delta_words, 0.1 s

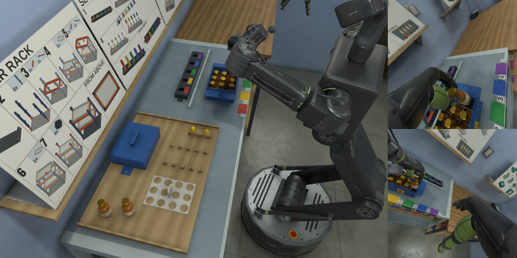R 462 612 1263, 0 100 0, -88 0 48, 96, tips 15 -12 123, 21 106 124, 4 106 125, -13 107 122, -28 104 102. L 205 779 1162, -5 99 15, 51 15 -85, 18, tips 16 -29 125, 24 -61 125, 6 -63 125, -10 -41 58, -22 -40 53. Base. Camera 1778, 0 75 66, 100 0 0

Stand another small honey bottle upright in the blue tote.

R right 0 tipaway 0 L right 0 close 15t500494499i500502499m500503499r500499499l500499499 B500500500
